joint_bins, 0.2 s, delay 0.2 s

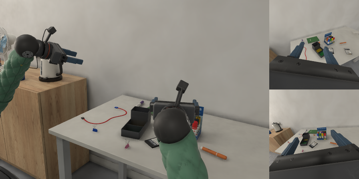R joints 17 53 15 144 -128 61 24, 615 -356 1068, 93 35 -7, 35 -93 2, 110. L joints 64 37 -29 135 -138 91 25, 691 138 1142, 89 -34 -30, -42 -86 -28, 67. Torso joints 459. Base. Camera -74 -624 1339, 81 49 -30, 53 -85 3

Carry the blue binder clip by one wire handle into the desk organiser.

127 128 128 128 128 128 128 255 125 130 113 128 120 140 151 105 129 128 128 128
